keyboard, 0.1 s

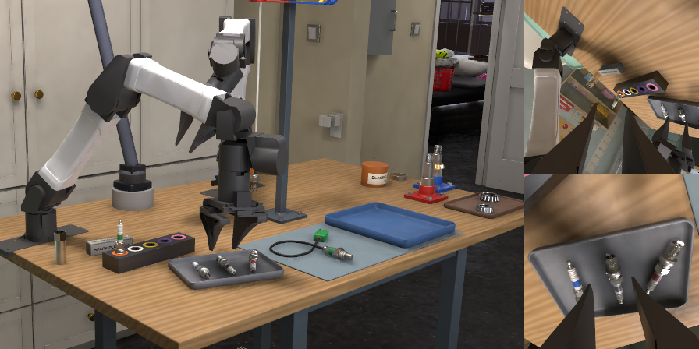R -57 463 1370, 0 99 -12, 90 5 42, 44. L -154 326 1625, -49 69 -54, 87 39 -29, 33. Camera 514, 1 23 97, 100 -4 0

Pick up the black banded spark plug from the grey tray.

R> a1 f1
